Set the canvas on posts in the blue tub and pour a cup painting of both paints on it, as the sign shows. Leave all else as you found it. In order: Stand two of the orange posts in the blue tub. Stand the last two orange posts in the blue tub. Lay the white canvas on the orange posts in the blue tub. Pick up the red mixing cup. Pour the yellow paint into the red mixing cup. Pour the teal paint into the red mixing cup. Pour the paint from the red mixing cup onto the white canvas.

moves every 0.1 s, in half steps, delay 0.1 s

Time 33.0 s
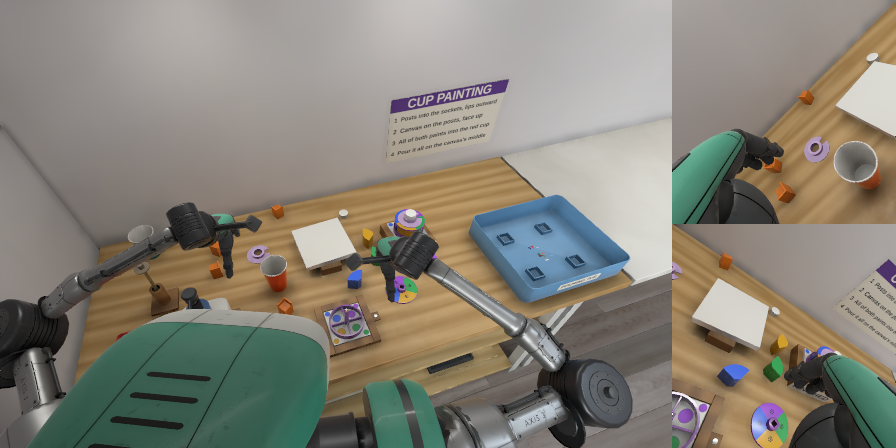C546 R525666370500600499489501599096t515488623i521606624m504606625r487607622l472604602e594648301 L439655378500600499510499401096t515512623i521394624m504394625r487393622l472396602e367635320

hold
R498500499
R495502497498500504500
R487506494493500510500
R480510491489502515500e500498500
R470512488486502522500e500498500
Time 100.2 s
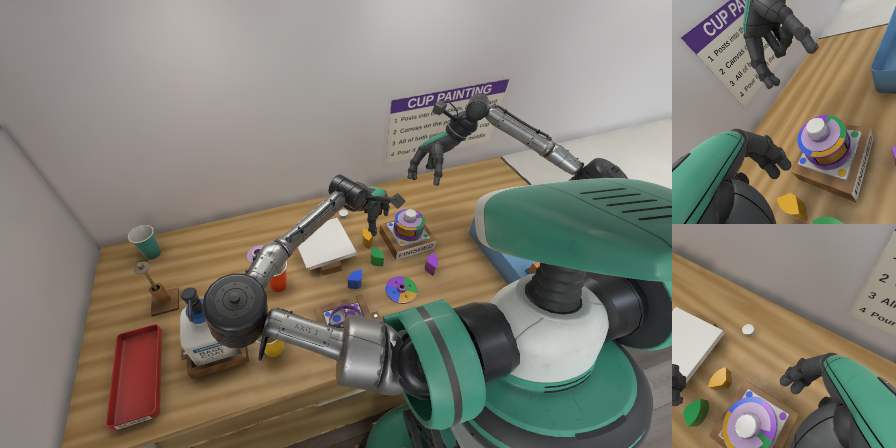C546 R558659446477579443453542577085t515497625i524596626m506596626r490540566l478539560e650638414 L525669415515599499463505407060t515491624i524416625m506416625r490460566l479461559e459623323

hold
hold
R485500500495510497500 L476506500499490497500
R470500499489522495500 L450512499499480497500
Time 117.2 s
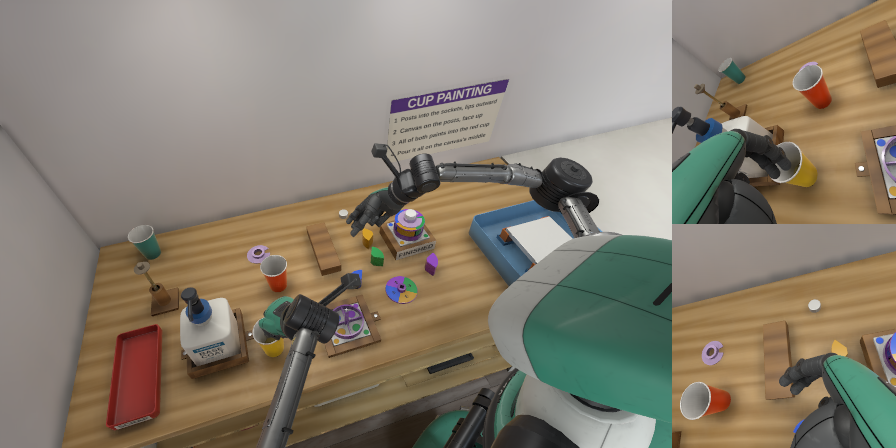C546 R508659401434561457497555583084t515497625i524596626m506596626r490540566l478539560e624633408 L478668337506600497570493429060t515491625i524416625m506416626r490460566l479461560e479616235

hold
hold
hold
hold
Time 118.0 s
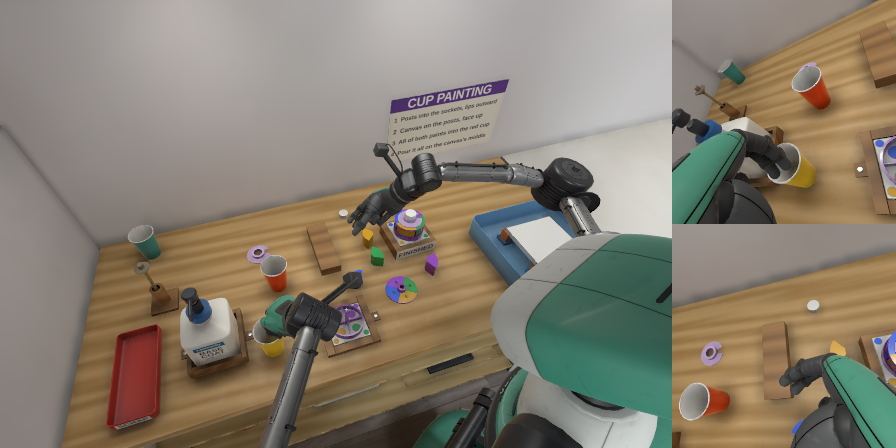C546 R509659401433561457497556583084t515497625i524596626m506596626r490540566l478539560e624633408 L478668337506600496570494429060t515491625i524416625m506416626r490460566l479461560e479616236

R440542497527492519500
R427550497531490523500
R420554496534488527500
R418554496536488527500
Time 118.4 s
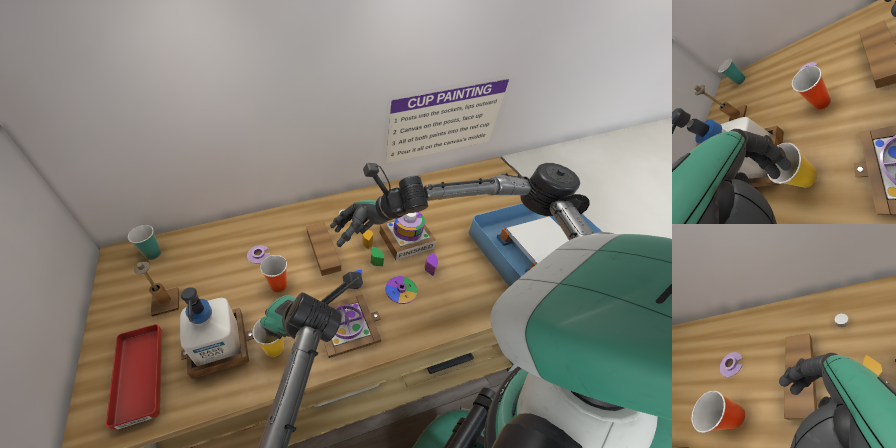C546 R497667401428560464486539591084t515497625i524596626m506596626r490540566l478539560e618638409 L478668337506600496570494429060t515491625i524416625m506416626r490460566l479461560e479616236

R421554495536490527500
R426550494532490526500e450544488
R441542495526492521500e458538487
R458530496519494515500
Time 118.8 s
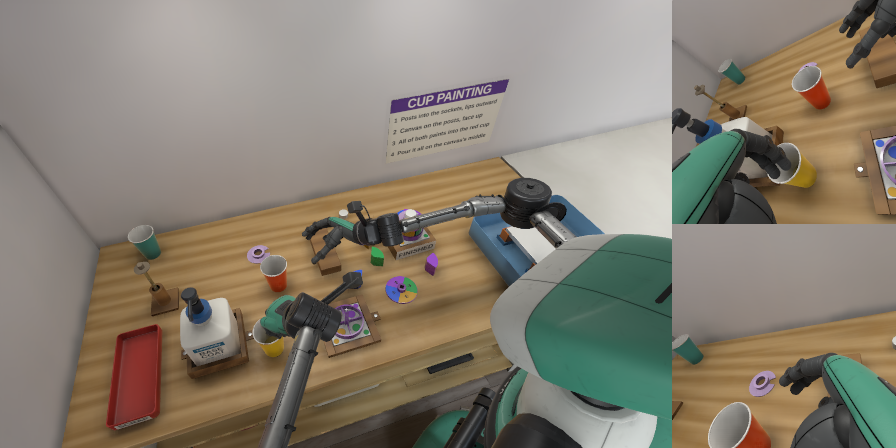C546 R479679401421553471473511596084t515497625i524596626m506596626r490540566l478539560e607647407 L478668337506600496570494429060t515491625i524416625m506416626r490460566l479461560e479616236

R478514499511496509500
R494504499
hold
hold
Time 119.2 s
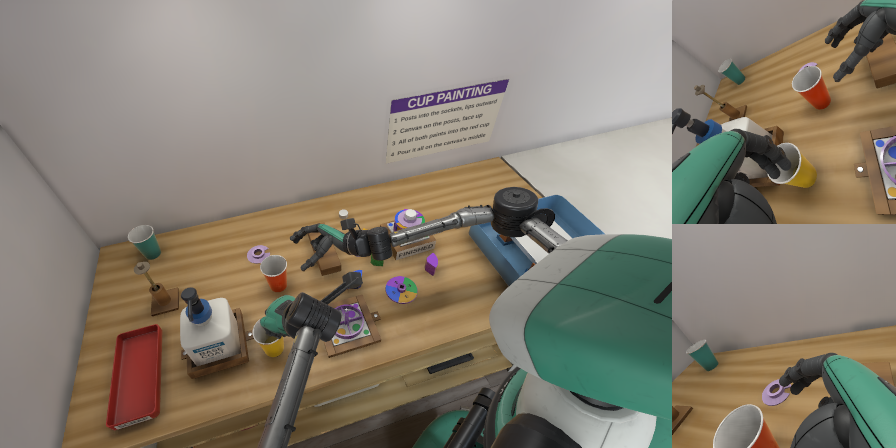C546 R473683400418550473469500595084t515497625i524596626m506596626r490540566l478539560e603651405 L478668337506600496570494429060t515491625i524416625m506416626r490460566l479461560e479616236

R485520493t500502500i499499500m500498500
R467540485i499500500m500500499
R448548478t500507501i499498500m500497500r500501498l501501498
R438546476t500499500i500500499m500500499r500501500l501500500e438524467
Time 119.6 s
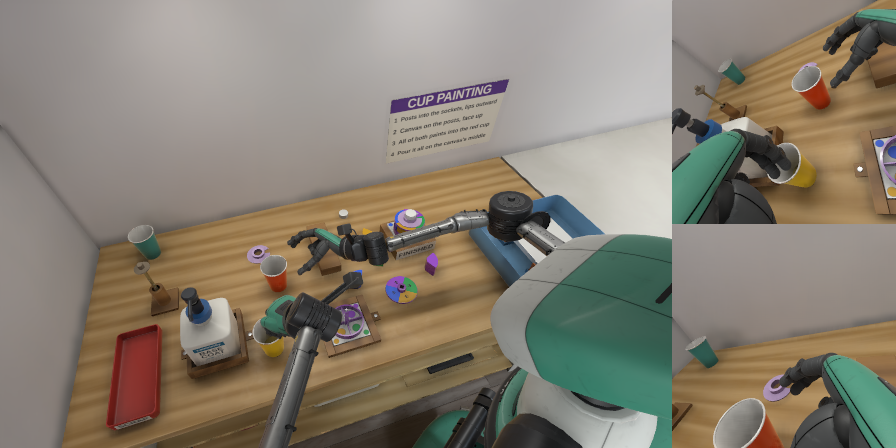C546 R468688398418550473469500595081t515499625i523595626m506595625r490540566l478539560e596656402 L478668337506600496570494429060t515491625i524416625m506416626r490460566l479461560e479616236

R444538479t500503500i500499500m500498500e441518466
R455526484t500499499m500499500r500500501l500500501e453514472
R476514491t500501500i500498500m500498500e474510484
Rt500505500i500495500m500496500r500500498l500500498e492504494
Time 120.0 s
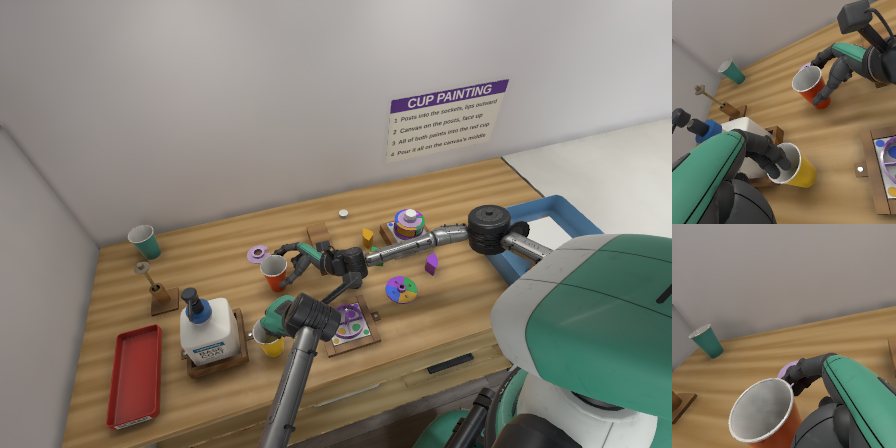C546 R458696394418550473469500595077t515502625i523595626m506593625r490541566l479539560e587659397 L478668337506600496570493429060t515491625i524416625m506416626r490460566l479461560e479616236

Rt500499500i500499500m500501500r500499500l501500500
Rr500500501l500500501
Rt500501500i500498500m500497500l500500501 Lt500503500i500497500m500497500
R500500500t500508500i500491500m500490500 Lt500509500i500492500m500491500
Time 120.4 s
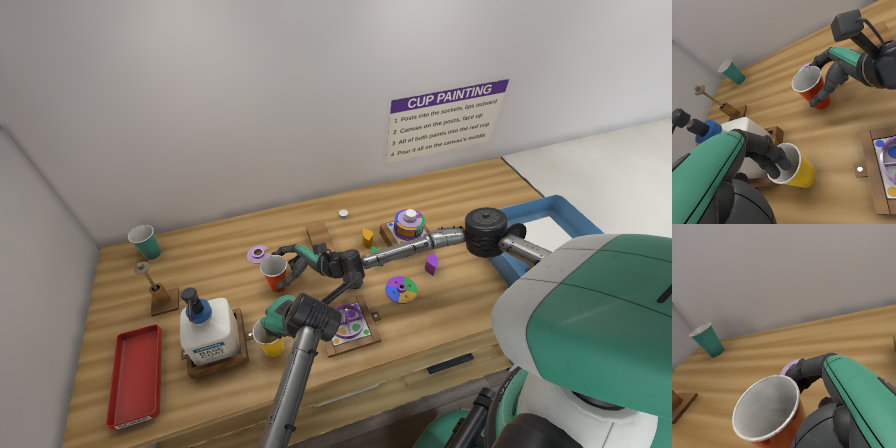C546 R457696394418550473469500595076t515502625i523592626m506593625r490540566l479539559e586659396 L478668337506600496570494429060t515491625i524416625m506416626r490460566l479461560e479616236

Rt500511500i500489500m500488500 Li500492500
Rt500510500i500489500m500488500
Rt500510500i500495500m500495500
Rt500499500i500500499m500501500
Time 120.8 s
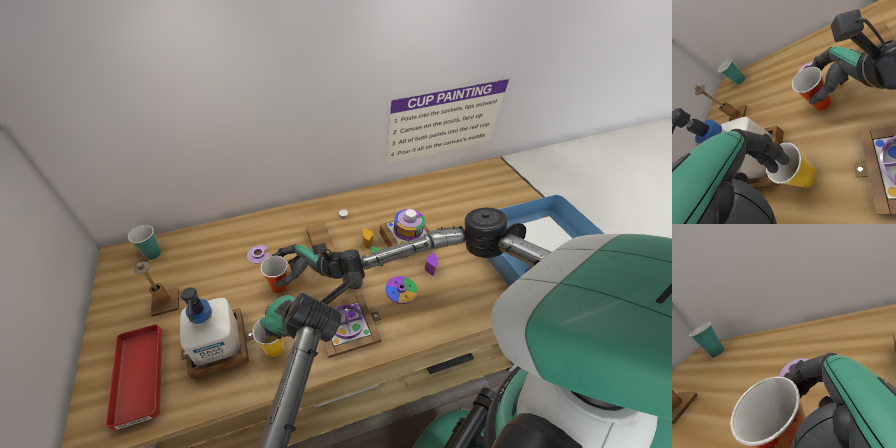C546 R457696394418550473469500595057t515510625i523582626m506581625r490540566l479539560e586659396 L478668337506600496570493429077t515499625i524407625m506407626r490460566l479461560e479616236

Rt500504499i500499499m500499499r500500498l500500499
Rt500507499i500497500m500496499r500500497l501500497
R500496500r500500497 L498500499502498501500
R500478500t501509500i500494500m500494500r500500497l501501497 L493502497507490499500
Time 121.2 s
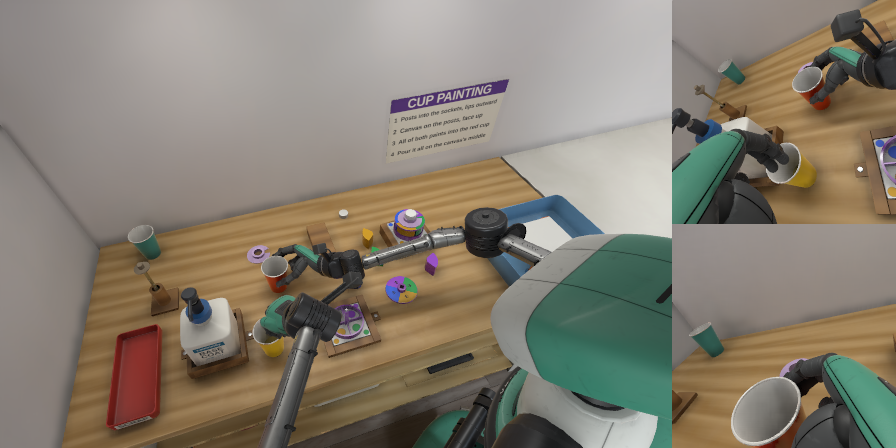C546 R457696394418550473469500595056t515510624i524582625m506580625r490540565l479539558e586659396 L478668337506600496570493429078t515500625i524407625m506407625r490460566l479461560e479616236

R500456500r500500497 L484506491517482497500
R501438498r500500497l500500498e503466512 L475508486526472496500
R502428496m500495499r500500497l500500498e503458512 L470510484531464494500
R503436499e502464510 L468512483531460494500
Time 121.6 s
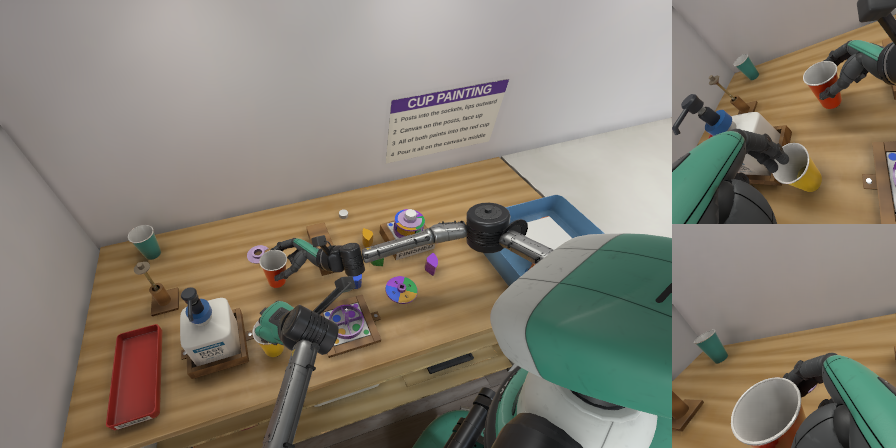C546 R457688394418550473469500595054t515511625i524581625m506579626r490540561l479540555e587655398 L475669336507599509579500438078t515500625i524407625m506407625r490460566l479461560e480619231

R500450500r500501497l500501498e502474505 L468514483533460495500
R500476500e499488502 L468516483533462495500
Re500496500 L467514485534462494500
Rr500501498l500501498 L467514485534460494500
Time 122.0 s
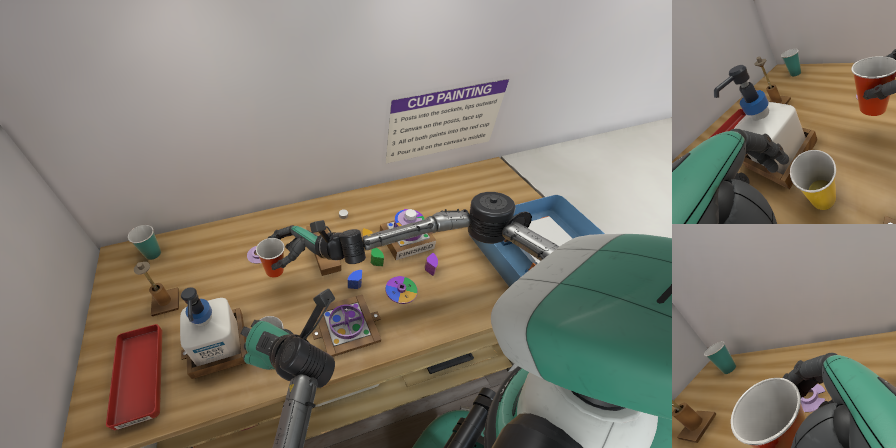C546 R457678394418550473469500595054t515511625i524580625m506579625r490541558l479541553e587649399 L468672334505594535593508465078t515500625i524407625m506407625r490460566l479461560e482626222

L470514484533460495500
L470514484535460496500
Rr499502499 L469514486536460494500
L471514487534460494500
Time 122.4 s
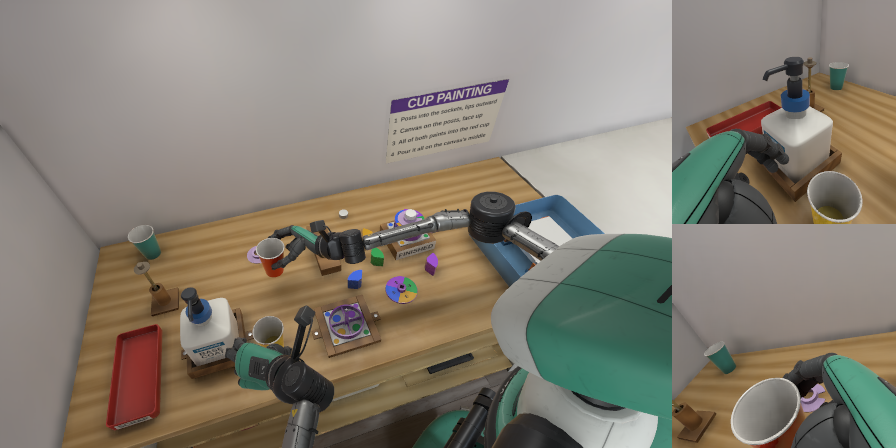C546 R457678394418550473469500595054t515511625i524580625m506579625r490542556l478542551e587649399 L460675331495582558600509497078t515500625i524407625m506407625r490460566l479461560e483631217

L473514487531462494500
L477512492526470496500
L485508495519478498500
L493504497
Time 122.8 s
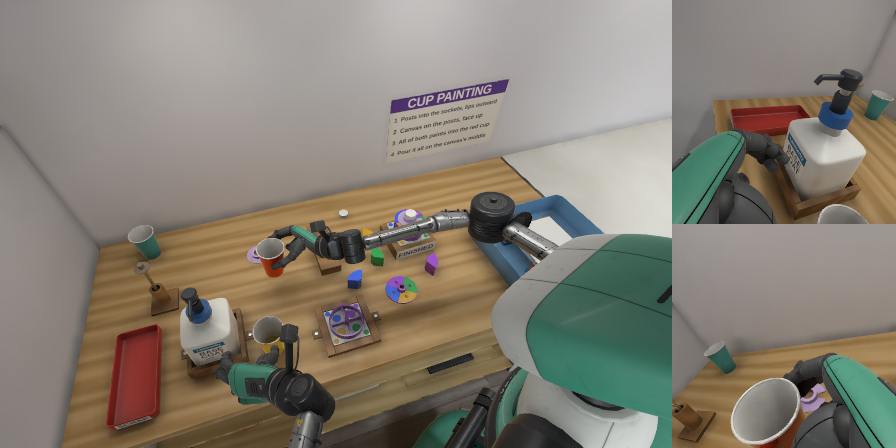C546 R457678394418550473469500595054t515511625i524580625m506579625r490543555l478542551e587649399 L454677329481567572597502525078t515500625i524407625m506407625r490460566l479461560e483634217

L498500499503496499500
hold
hold
B500499500
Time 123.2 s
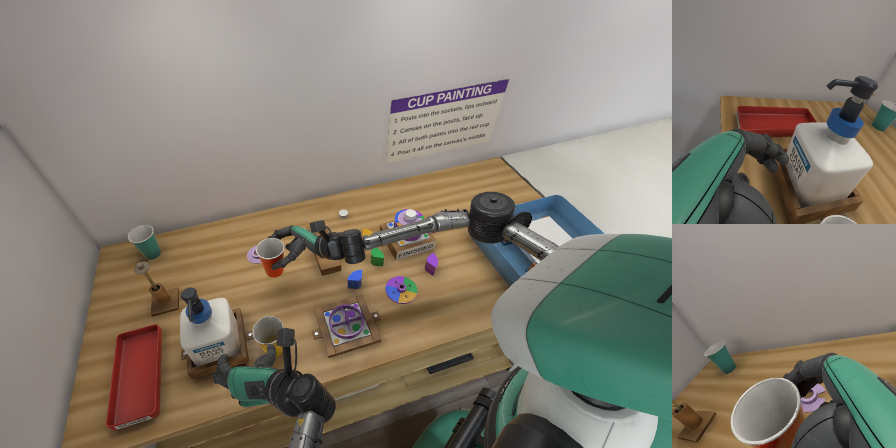C546 R457678394418550473469500595054t515511625i524580625m506579625r490543555l478542551e587649399 L453678329477564573595500530078t515500625i524407625m506407625r490460566l479461560e483634218

B496493500
B489483501
L506496501 B484476502
B485476502
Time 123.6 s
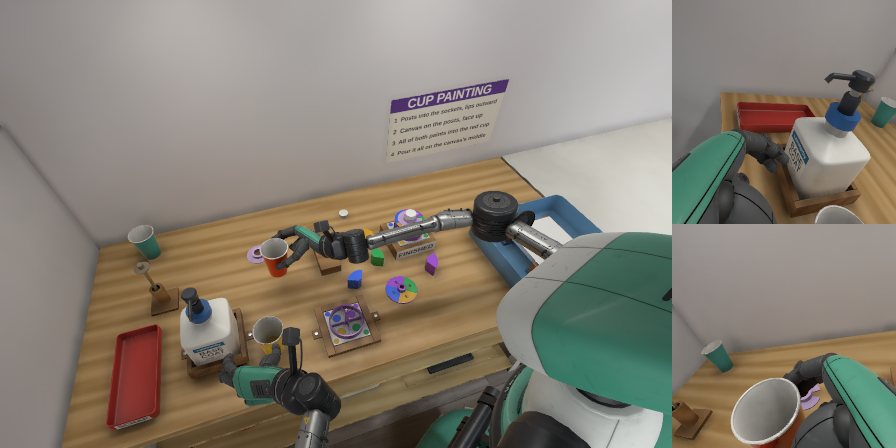C546 R463678395418550473469500595054t515511625i524580625m506579625r490543555l478542551e594649401 L459678331477564573595499530078t515500625i524407625m506407625r490460566l479461560e490635220

B490485501
hold
hold
hold
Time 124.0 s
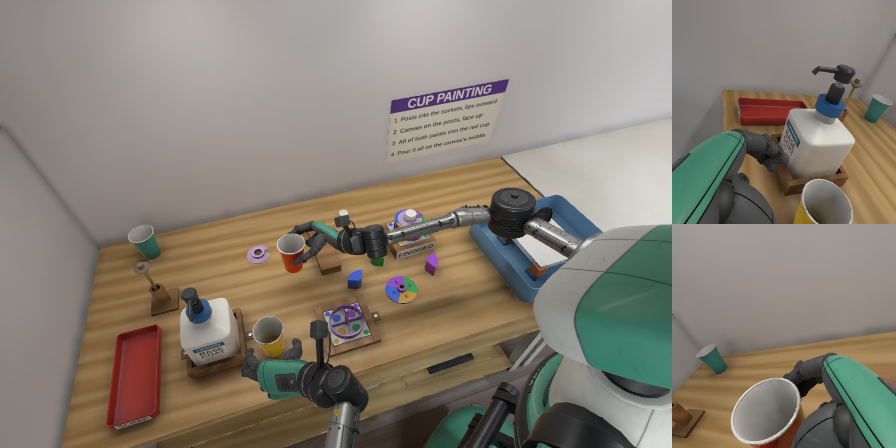C546 R469678397418550473469500595054t515511625i524580625m506579625r490543555l478542551e598649402 L465677332477564573595500531078t515500625i524407625m506407625r490460566l479461560e495634221

hold
hold
hold
hold
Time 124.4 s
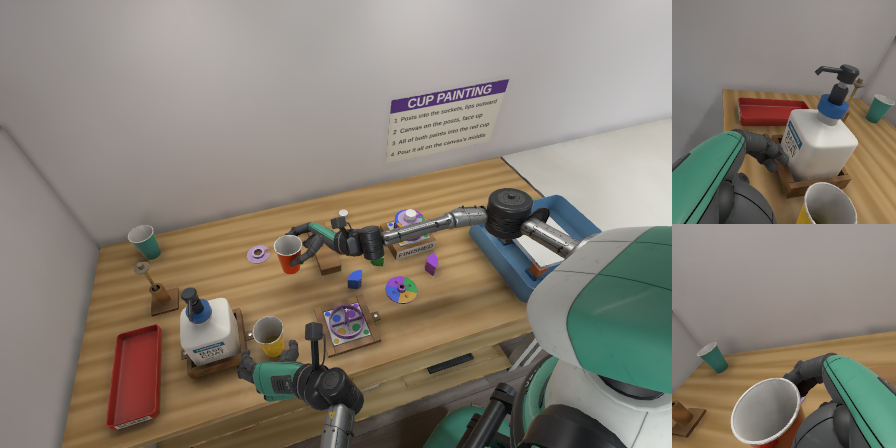C546 R468678397418550473469500595054t515511625i524580625m506579625r490543555l478542551e598649402 L464677332477564573595500530078t515500625i524407625m506407625r490460566l479461560e494634220

hold
hold
hold
L499512513
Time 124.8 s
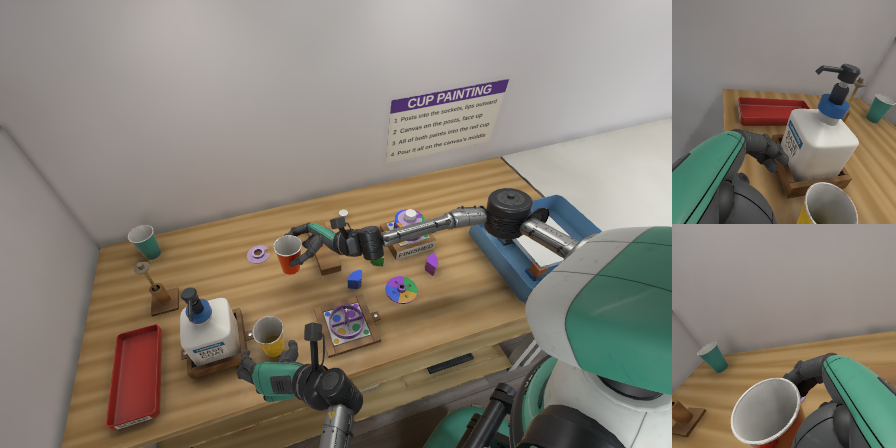C546 R468678396418550473469500595054t515511625i524580625m506579625r490543555l478542551e598649402 L464678331477564573595500530078t515500625i524407625m506407625r490460566l479461560e494634220

L495528526
L492542541
L488548550
L486548551499500502500
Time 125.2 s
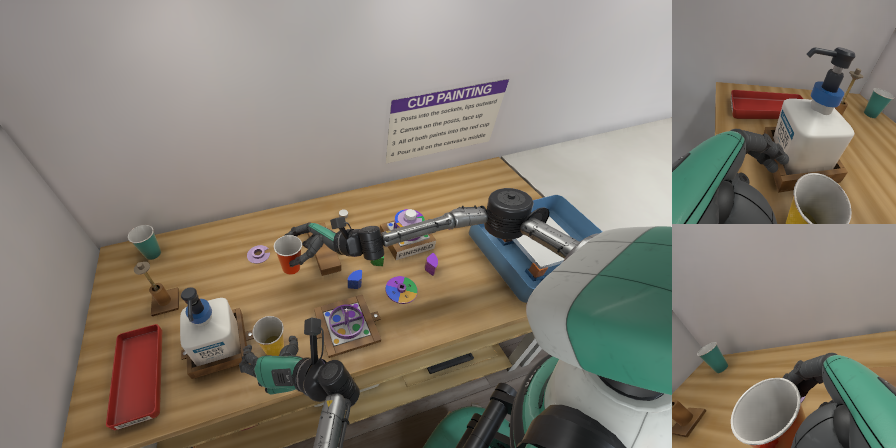C546 R468678396418550473469500595054t515511625i524580625m506579625r490543555l478542551e598649402 L462685338477564573595500530078t515500625i524407625m506407625r490460566l479461560e491634227

L486542549e480520557
L489534539
L491526529
L495512515
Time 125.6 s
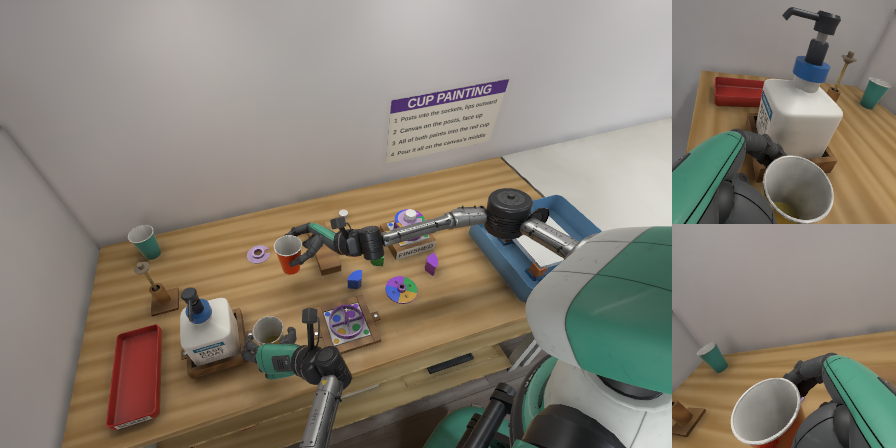C546 R468678396418550473469500595054t515511625i524580625m506579625r490543555l478542551e598649402 L459694348476564573595500530078t515500625i524407625m506407625r490460566l479461560e487638241

hold
hold
hold
L500500500
Lt500495500i500506500m500505500
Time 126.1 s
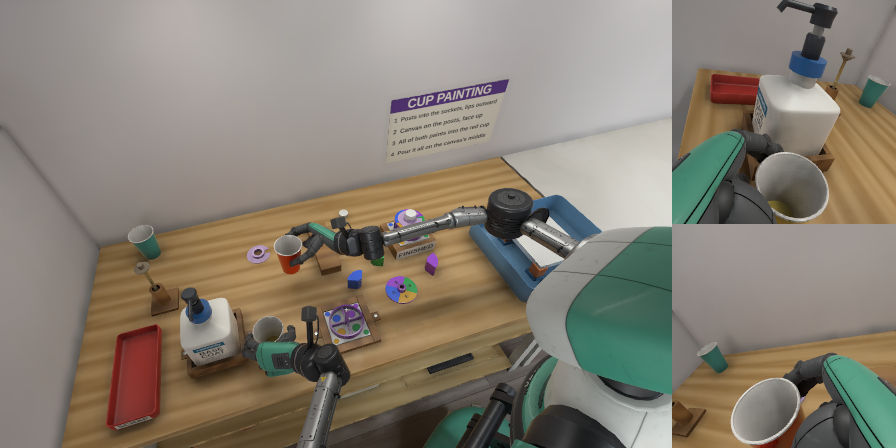C546 R468678396418550473469500595054t515511625i524580625m506579625r490543555l478542551e598649402 L459694349476564573595500530078t515500625i524407625m506407625r490460566l479461560e486638242

Lt500490500i500511500m500511500
Lt500489500i500512500m500512500
Lt500489500i500512500m500512500
Lt500491500i500505500m500505500
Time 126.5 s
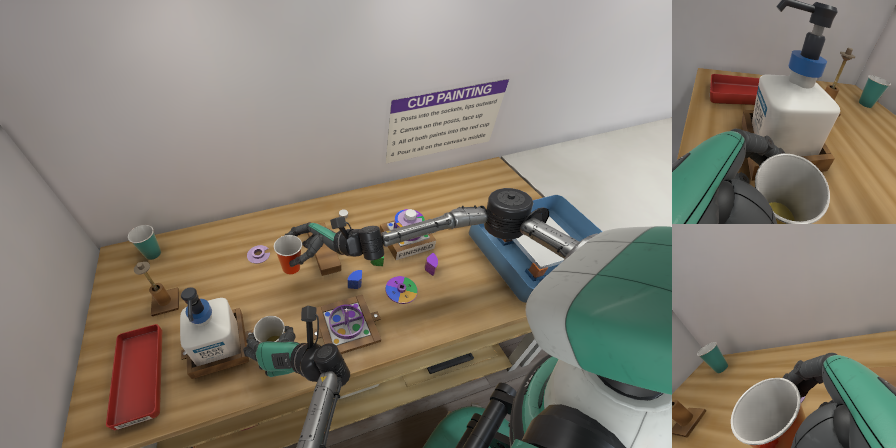C546 R468678396418550473469500595054t515511625i524580625m506579625r490543555l478542551e598649402 L459695349476564573595500530056t515490625i524420625m506419626r490460566l479461560e486638242

Lt500499500i499500500m500501500
Lt500494500i499501500m500502499r500500498l500499498
Lt500492500i500503500m500504499r500500497l501500497
R506492492500498500500 L501484498r500500497l501499497
R512478479500492500500 L500460500t500491499i500505499m500505499r500500497l501499497
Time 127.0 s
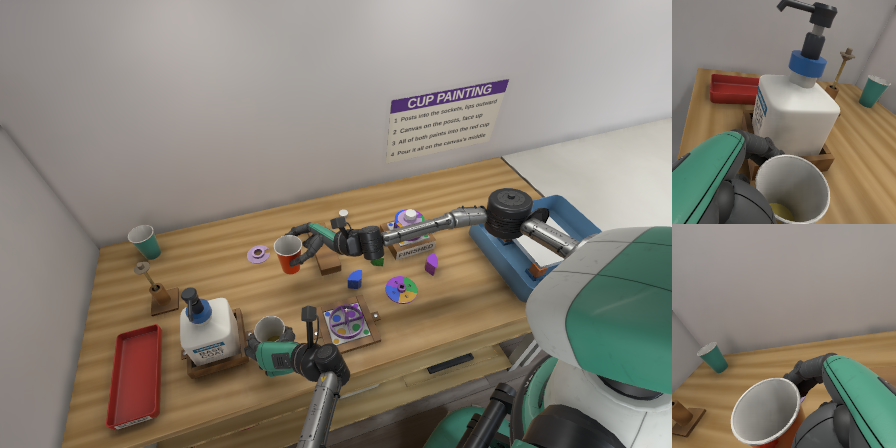C546 R468678396418550473469500595054t515511625i524580625m506579625r490543555l478542551e598649402 L459694349476564573595500530054t515489625i524420626m506420626r490460564l479461558e486638242

R521460464500486500500 L499430502499504502500m500506499r500500497
R530448450500480500500 L499408506499510506500t501492499r500500497l500500498
R534442445500478500500e527464517 L499394513498516510500r500500497l500500498
R534440445500478500500e526460514 L497390516497520512500
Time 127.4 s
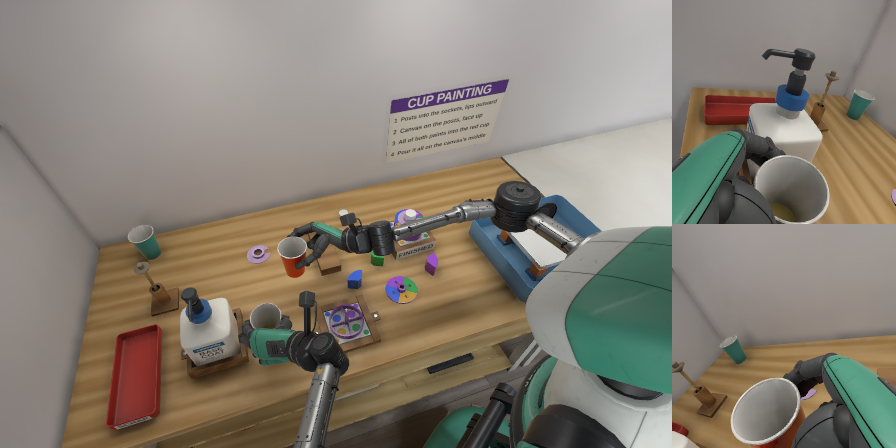C546 R473669387421550464458500591054t515511625i524580625m506579625r490543555l478542551e602646404 L459678350478564574597504526053t515489624i524421625m506421625r490460560l479460555e487635238

R530450450500480500500e522466510 L493392521497524516500r500499497l500499498
R523462460500484500500 L492394527498528519500
R514476475500490500500 L489404539496534522500
L484416554495540524500r499499499l500499498
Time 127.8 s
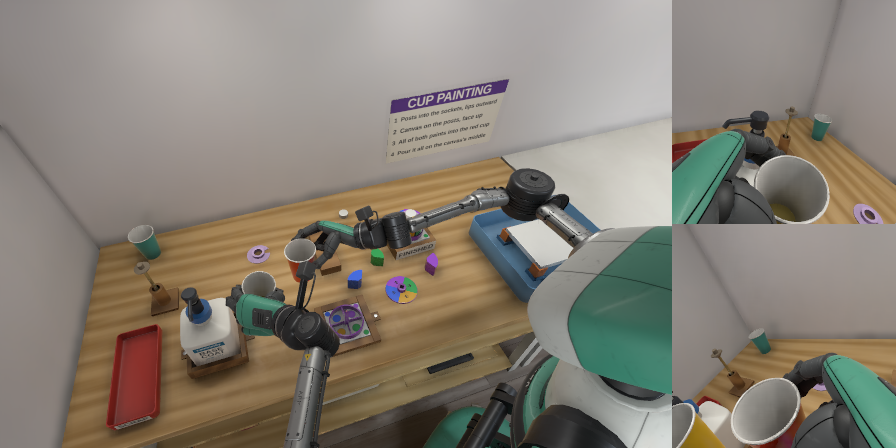C546 R479658377427550454446499584054t515511625i524580625m506579625r490543555l478542551e607639407 L457653357486564576598519502052t515488624i524421625m506421625r490459557l478459552e489628236

R500498500498498499500 L481434566495542526500e496474529
L479450574496542529500
L483462576495542531500r500498499
L487472571497540531500
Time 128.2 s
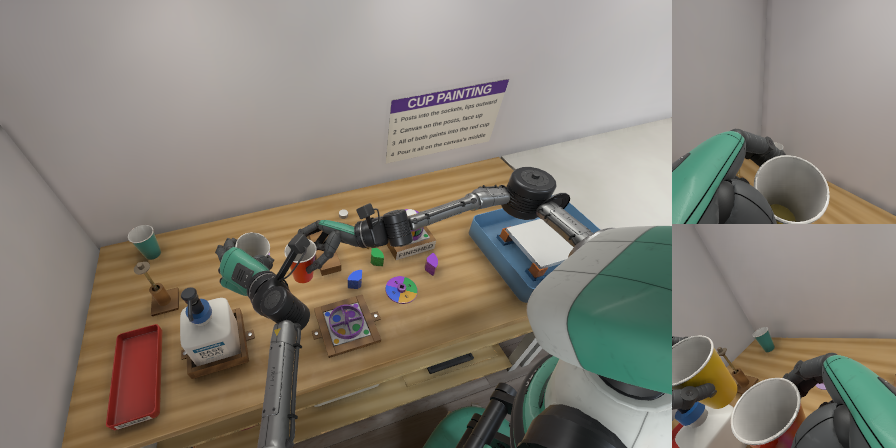C546 R479658377427550452445500584054t515511625i524580625m506579625r490543555l478542551e607638407 L454642371496565576590535475052t515488624i524421625m506421625r490458556l478458551e488624241

L504476553499532537500
L534484522502518543500
L548490500505506542500
L545492494507500532500
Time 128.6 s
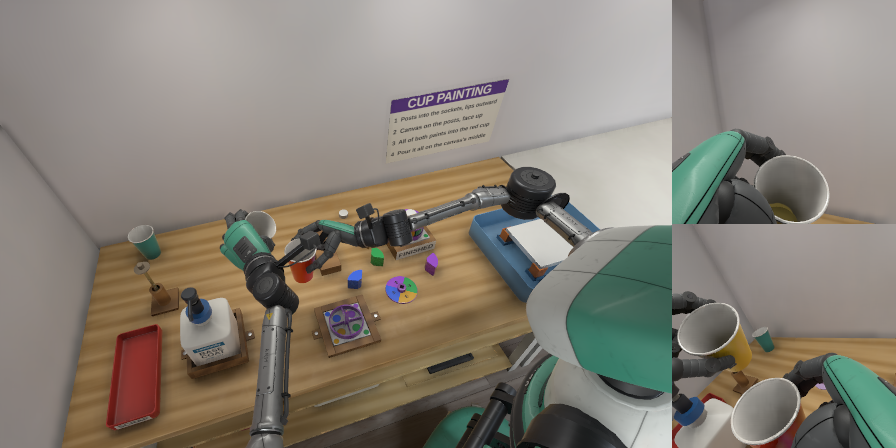C546 R479658377427550452445500584054t515511625i524580625m506579625r490543555l478542551e607638407 L458637379493564577570558458052t515488624i524421625m506421625r490457556l478458550e487623247

L530496496506500520500
R500500500 L512500499
L502500501501500503500
hold
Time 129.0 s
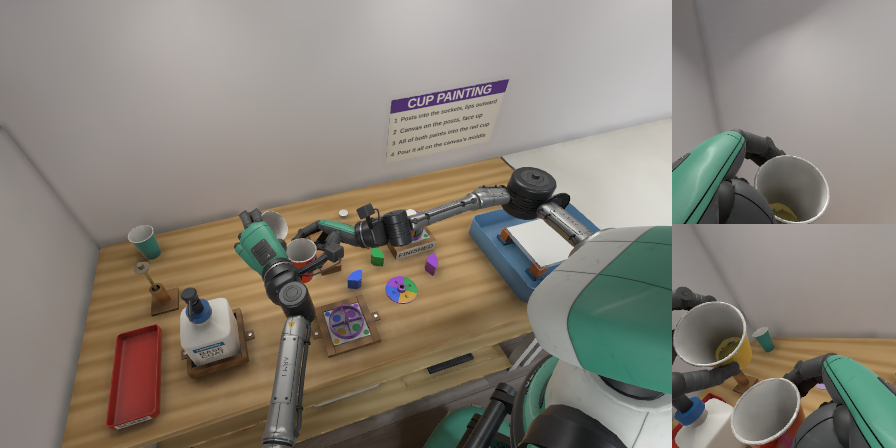C546 R479658377427550452445500584054t515511625i524580625m506579625r490543555l478542551e607638407 L462636379484559579562568461052t515489624i524421625m506421625r490457556l478458550e487628245

hold
Rt502509500i499495500
hold
hold
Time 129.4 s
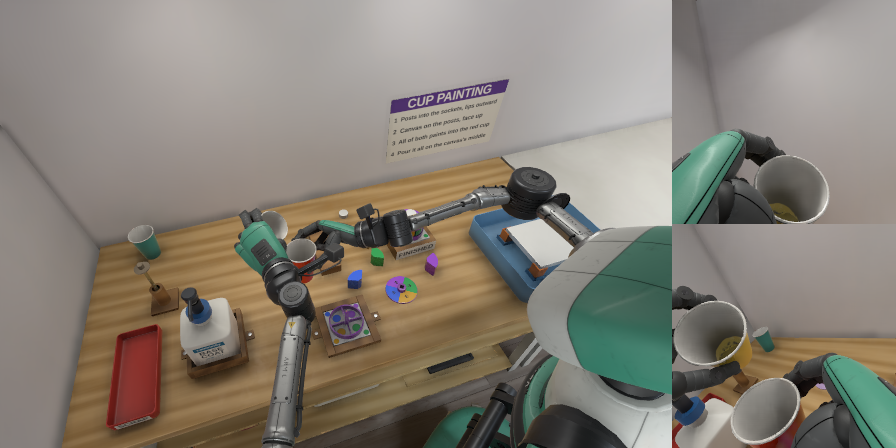C546 R479658377427550452445500584054t516511625i523580625m506578625r490543555l478542551e607638407 L462636379484559579561569461052t515489624i524421625m506421625r490457556l478458550e486628246

hold
hold
Rt499509499
hold
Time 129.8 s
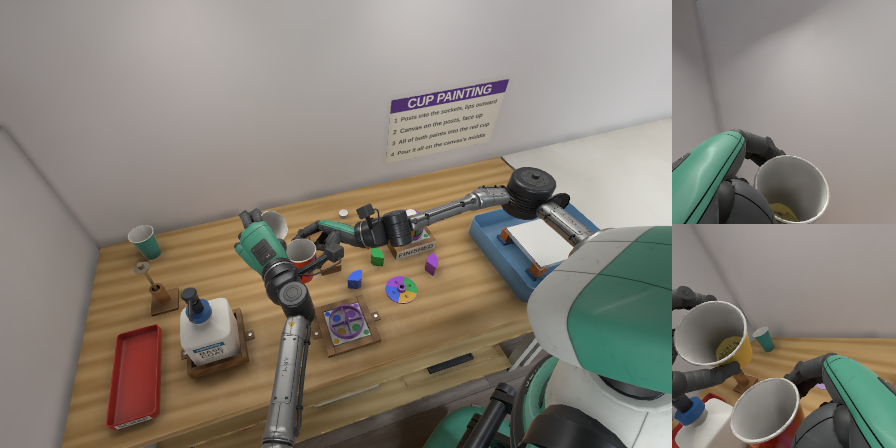C546 R479658377427550452445500584053t516511625i523580626m506578625r490543555l478542551e607638407 L462636379484559579561569461052t515489624i524421625m506421625r490457556l478458550e486628246

L505498498502500510500
L510496498503500521500e499510497
L514492498506500531500e499512497
L514490498507500538500
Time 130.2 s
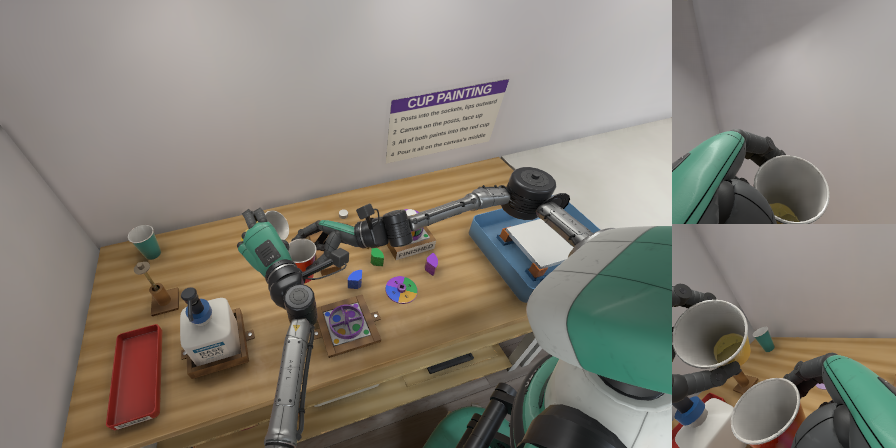C546 R479658377427550452445500584053t515511625i523580626m506578625r490543555l478542551e607638407 L464635378476554580551577463052t515489624i524421625m506421625r490457556l478458550e486630245

L517490497509500542500
L517492497509500542500
L517492497509500544500
L517492497509500544500
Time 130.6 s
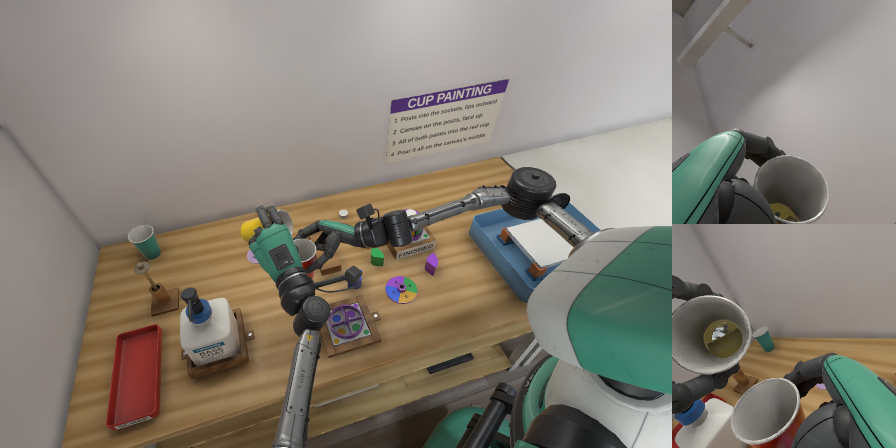C546 R479658377427550452445500584053t515511625i523580626m506578625r490543555l478542551e607638407 L466633378463541583528591468052t515489624i524421625m506421625r490457556l478458550e486634245

L517494497509500544500e499516502
L517494497509500544500
L519494498509502544500
L517496497509502544500
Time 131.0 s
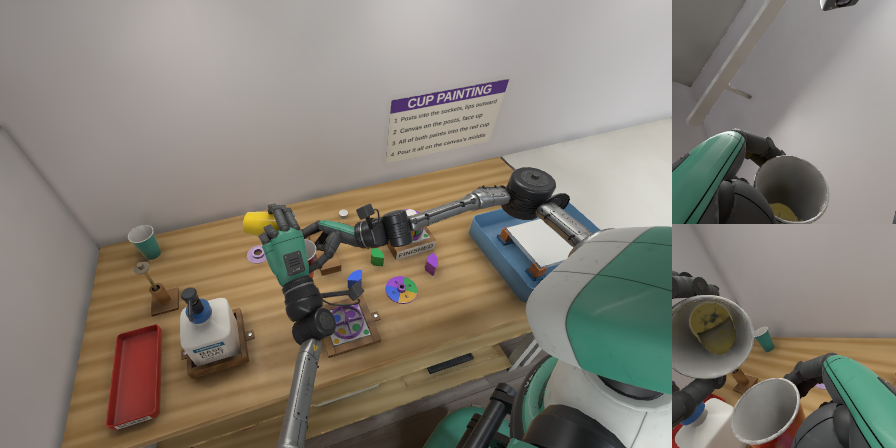C546 R479658377427550452445500584053t515511625i523580626m506578625r490543555l478542551e607638407 L470631377452521585497597474052t516489624i524421625m506421625r490457556l478458550e486639245

L517498497509500544500t500490499i500505500m500506499
L519500498509500544500
L519500498509500544500e498502508
L519502498507500543500
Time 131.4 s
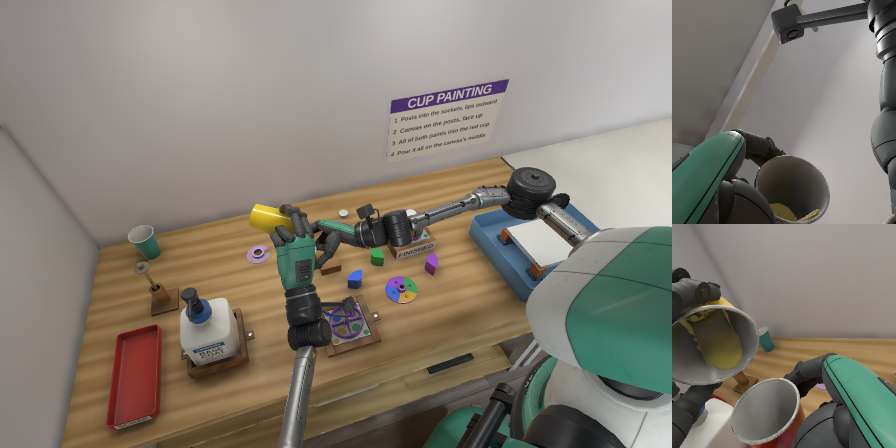C546 R479658377427550452445500584053t515511625i523580626m506578625r490543555l478542551e607638407 L474630376449496586462591481052t515489624i524422625m507421625r490457556l478458550e486642246

L519500498508502541500
L517500497508502539500
L512500497507500532500
L510500498504500524500
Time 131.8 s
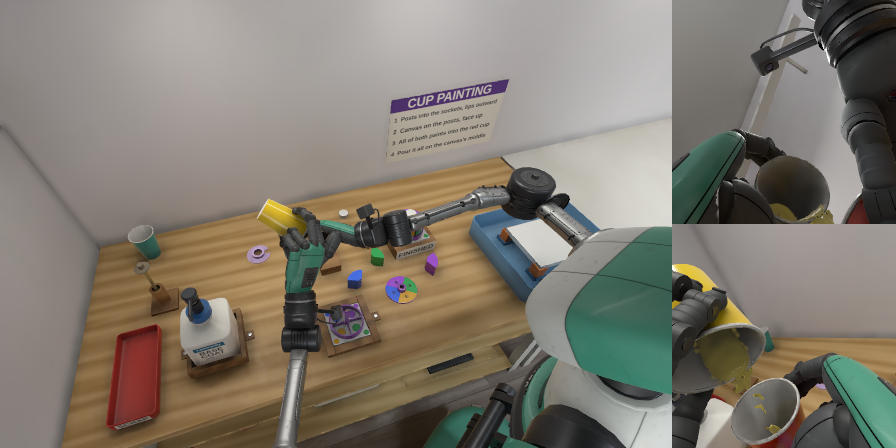C546 R479658377427550452445500584053t515511625i523580626m506578625r490543555l478542551e607638407 L477629376453479586440579487052t515488624i524422625m507421625r490457556l478458550e486642247

L505500498502500514500
L503498499
L502498501501500503500
hold
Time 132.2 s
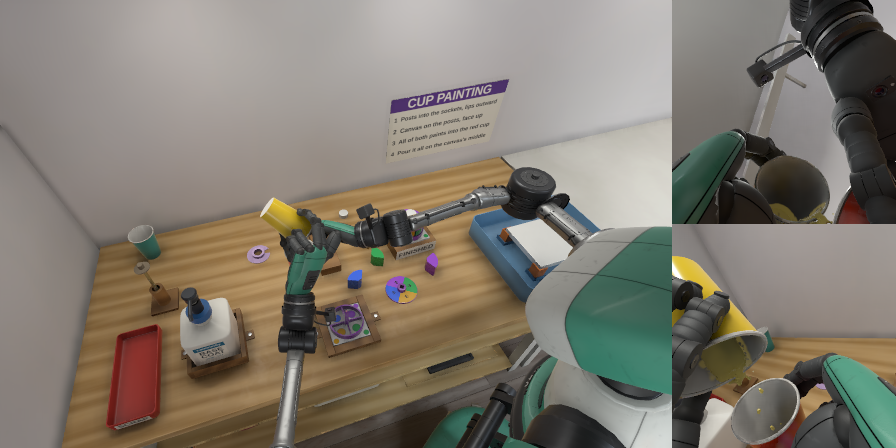C546 R479658377427550452445500584053t515511625i523580626m506578625r490543555l478542551e607638407 L478629375455473585433573488052t515488624i524422625m507421625r490457556l478458550e486642248

L503500499499500502500
L503500499501500503500
L501498498501500503500
L500500500501500503500
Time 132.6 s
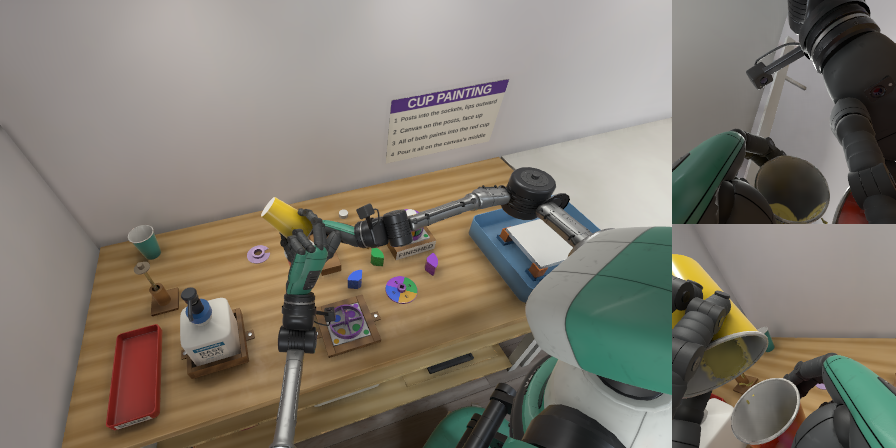C546 R479658377427550452445500584053t515511625i523580626m506578625r490543555l478542551e607638407 L478629375456472585431572488052t515488624i524422625m507421625r490457556l478458550e486642248

L503500499500500504500
hold
L503498499501500503500
L502498501501500503500
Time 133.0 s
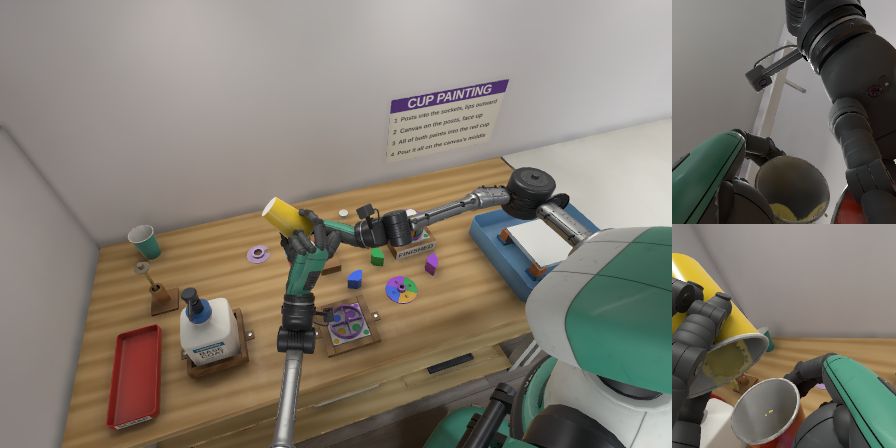C546 R479658377427550452445500584053t515511625i523580626m506578625r490543555l478542551e607638407 L479629375456470585430570488052t515488624i524422625m507421625r490457556l478458550e485642248

L502500501501500503500
L501500498501500503500
L501500498501500503500
L501498498501500503500
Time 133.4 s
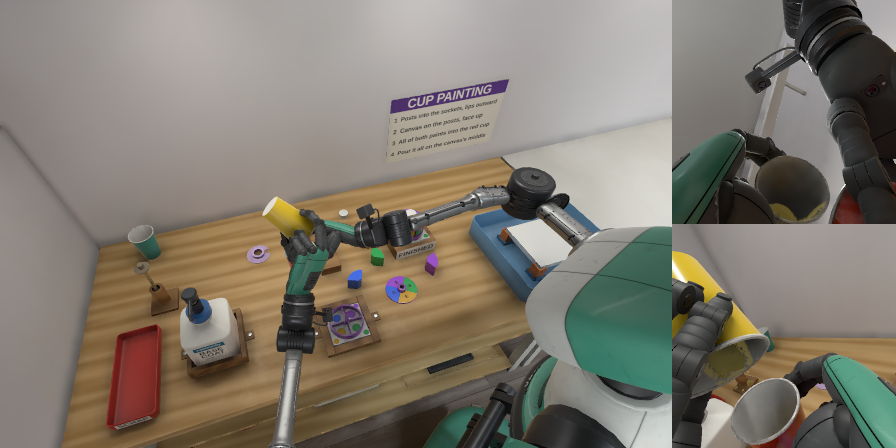C546 R479658377427550452445500584053t515511625i523580626m506578625r490543555l478542551e607638407 L479629375457469585428569489052t515488624i524422625m507421625r490457556l478458550e485643249

L503498499499500502500
hold
hold
hold
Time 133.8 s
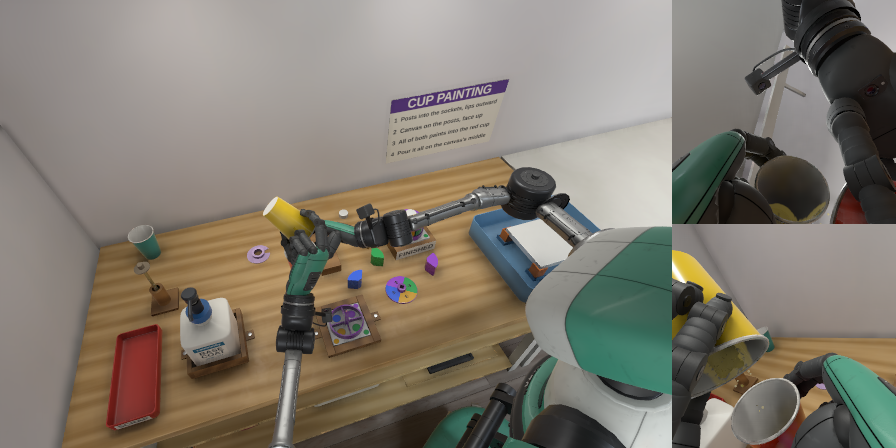C546 R479658377427550452445500584053t515511625i523580626m506578625r490543555l478542551e607638407 L479629375457469585428568489052t515488624i524422625m507421625r490457556l478458550e485642248

hold
hold
hold
L500500500501500503500
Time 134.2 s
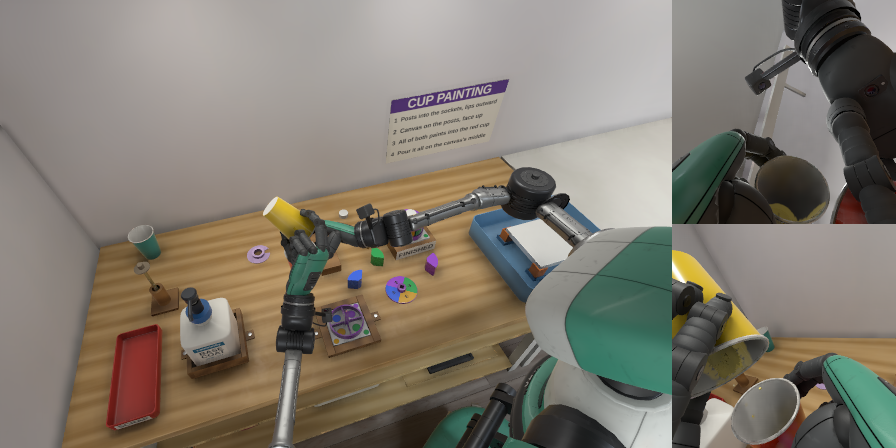C546 R479658377427550452445500584053t515511625i523580626m506578625r490543555l478542551e607638407 L479629375457469585428568489052t515488624i524422625m507421625r490457556l478458550e485642248

L502500501
L502500501501500503500
hold
L501500498501500503500
